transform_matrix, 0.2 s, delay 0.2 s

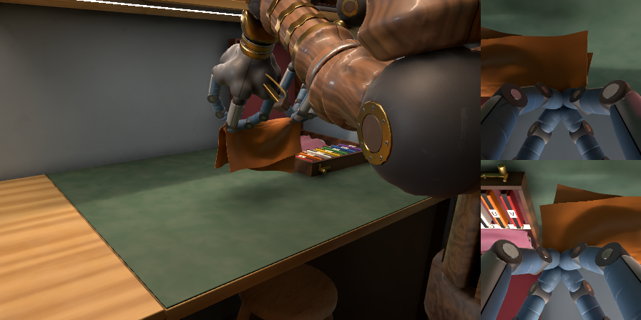R 529 -83 174, 54 6 -84, 47 80 36, 6, tips 0 -14 175, 11 -1 174, 0 11 175, -12 0 174. L 496 101 172, 56 -8 -82, -64 60 -49, 8, tips 0 14 176, 11 1 175, -1 -13 175, -11 -1 175. Base. Camera -223 471 324, 85 -46 -28, -47 -88 3
right matrix: -0.697 0.471 0.541 0.529 0.591 0.804 0.062 -0.083 -0.406 0.363 -0.839 0.174; gripper: 0.006; thumb: 0.000 -0.014 0.175; index: 0.011 -0.001 0.174; middle: 0.000 0.011 0.175; ring: -0.012 0.000 0.174
left matrix: -0.529 -0.637 0.561 0.496 -0.799 0.596 -0.077 0.101 -0.285 -0.489 -0.824 0.172; gripper: 0.008; thumb: 0.000 0.014 0.176; index: 0.011 0.001 0.175; middle: -0.001 -0.013 0.175; ring: -0.011 -0.001 0.175
base: 0.000 0.000 0.000

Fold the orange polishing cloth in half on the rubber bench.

right matrix: -0.697 0.471 0.541 0.529 0.591 0.805 0.060 -0.084 -0.407 0.361 -0.839 0.174; gripper: 0.000; thumb: 0.000 -0.011 0.174; index: 0.007 0.000 0.172; middle: 0.000 0.007 0.172; ring: -0.007 0.000 0.172
left matrix: -0.530 -0.636 0.561 0.496 -0.799 0.596 -0.079 0.099 -0.284 -0.490 -0.824 0.173; gripper: 0.000; thumb: 0.000 0.011 0.174; index: 0.006 0.000 0.172; middle: 0.000 -0.007 0.172; ring: -0.007 0.000 0.172
